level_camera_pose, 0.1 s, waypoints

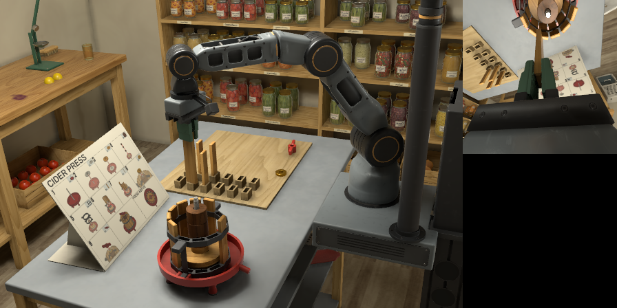R -135 570 1282, 0 100 0, -60 0 -80, 9. Base. Camera 971, -2 44 90, 100 5 0
R466643571500600500440500420009 B500500500

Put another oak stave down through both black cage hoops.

R461653548499600499452499412007
